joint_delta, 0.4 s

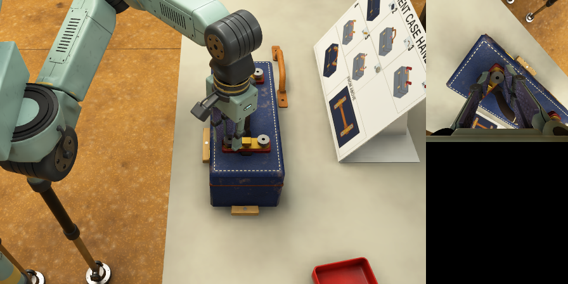R joints -70 113 67 119 59 97 88, 591 20 964, 0 0 -100, -59 81 0, 27. Torso joints 577. Base. Camera 521 -524 1639, 4 62 -78, 100 -8 -1

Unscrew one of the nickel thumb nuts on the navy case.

R529437469503534558866511 B500500500
